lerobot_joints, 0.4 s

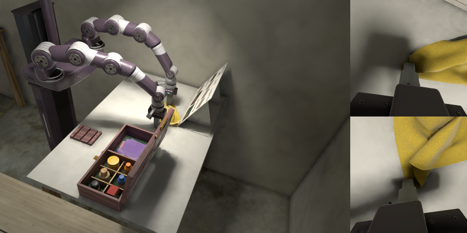R joints -18 80 9 41 0 50 -76, 583 -19 15, 1 0 -100, 100 8 1, 0. L joints 2 71 9 63 0 36 7, 569 210 14, 2 0 -100, 17 -99 0, 0. Torso joints 764. Base. Camera 972 -1059 1060, -20 73 -66, 93 35 11
{"right_j1.pos": -18.0, "right_j2.pos": 79.7, "right_j3.pos": 9.1, "right_j4.pos": 40.8, "right_j5.pos": 0.0, "right_j6.pos": 50.0, "right_j7.pos": -76.3, "right_grip.pos": 0, "left_j1.pos": 2.5, "left_j2.pos": 70.8, "left_j3.pos": 8.9, "left_j4.pos": 63.2, "left_j5.pos": 0.3, "left_j6.pos": 35.9, "left_j7.pos": 7.2, "left_grip.pos": 0, "t1.pos": 764.4, "forward.pos": 0.0, "left.pos": 0.0, "turn_left.pos": 0.0}

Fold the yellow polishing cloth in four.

{"right_j1.pos": -18.1, "right_j2.pos": 81.1, "right_j3.pos": 8.6, "right_j4.pos": 39.6, "right_j5.pos": 0.0, "right_j6.pos": 50.2, "right_j7.pos": -76.3, "right_grip.pos": 1, "left_j1.pos": 2.5, "left_j2.pos": 71.7, "left_j3.pos": 8.8, "left_j4.pos": 62.5, "left_j5.pos": 0.1, "left_j6.pos": 36.5, "left_j7.pos": 7.4, "left_grip.pos": 3, "t1.pos": 763.9, "forward.pos": 0.0, "left.pos": 0.0, "turn_left.pos": 0.0}
